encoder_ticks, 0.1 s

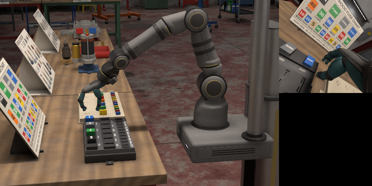R joints 5 8 5 114 -21 21 29, 522 -7 75, 2 1 -100, 98 -20 2, 35, tips 13 15 105, 21 63 106, 6 63 105. Torso joints 444. Base. Camera 534 1672 628, -11 -95 -29, -99 12 -1
2107,2144,2110,3346,1812,2288,2378,35,13,15,105,21,63,106,6,63,105,444,0,0,2048

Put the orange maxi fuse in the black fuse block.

2086,2138,2040,3350,1714,2327,2554,36,13,14,105,20,64,105,6,63,105,444,0,0,2048
